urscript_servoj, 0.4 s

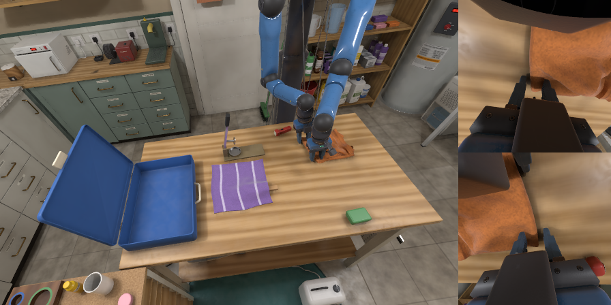R joints -15 -2 108 4 -98 16, 435 -106 23, 11 10 -99, 0 -100 -10, 36. L joints -35 42 43 -5 -88 -145, 560 -91 23, 0 11 -99, 0 99 11, 35. Torso joints 751. Base. Camera 1151 -527 837, -66 3 -75, 14 99 -8
servoj([-0.2580, -0.0317, 1.8810, 0.0683, -1.7138, 0.2736]) # right
rq_move(157) # right
servoj([-0.6034, 0.7279, 0.7567, -0.0891, -1.5433, -2.5382]) # left
rq_move(161) # left
set_torso([0.751])
set_base([0.000, 0.000, 0.0000])

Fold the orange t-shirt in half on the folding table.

servoj([-0.2597, -0.0300, 1.8679, 0.0675, -1.7031, 0.2745]) # right
servoj([-0.6028, 0.7331, 0.7410, -0.0884, -1.5327, -2.5378]) # left
set_base([0.000, 0.000, 0.0002])
